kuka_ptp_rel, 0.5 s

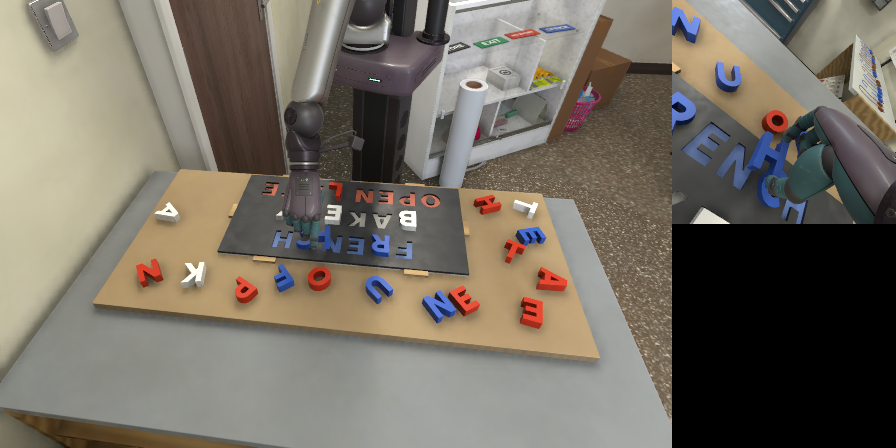R joints -24 51 -15 104 -59 -21 53, 568 157 78, 0 0 -100, 88 48 0, 29, tips 15 16 124, 15 76 125, 7 45 62, -10 42 56, -22 41 51. Torso joints 777. Base. Camera 1029 491 682, -60 -36 -71, -50 86 -2

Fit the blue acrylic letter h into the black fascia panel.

PTP_REL {A1 5.04, A2 2.18, A3 -2.24, A4 -0.17, A5 1.55, A6 -2.88, A7 -2.16}
GRIP(14.1)
